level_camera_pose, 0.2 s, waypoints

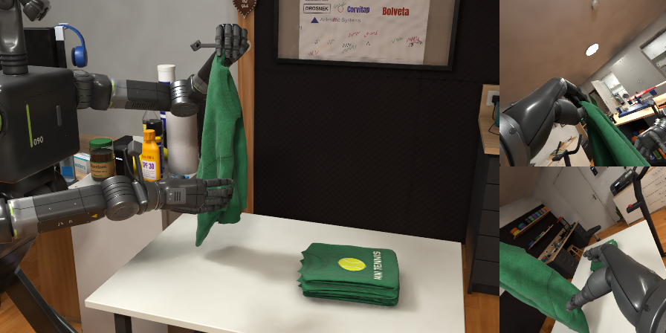R -101 440 1193, 32 17 93, 95 0 -32, 96, tips 15 -12 123, 21 106 124, 4 106 125, -13 107 122, -28 104 102. L -63 180 1366, -1 47 -88, 0 88 47, 0, tips 15 -46 122, 24 -58 126, 4 -55 125, -12 -50 122, -27 -51 109. Base. Camera 1531, 0 32 95, 100 0 0
R475610548532517593595500468096t500500500i500500500m500500500r500500500l500500500 L484545592499547412500588547000t500500500i500500500m500500500r500500500l500500500 B500500500

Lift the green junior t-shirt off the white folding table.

R477609550525518595597500475096t500504501i500497501m500496500r500496500l500497502 L484545591499547412500588547000t503479489i495517492m500508497r500498500 B500501500
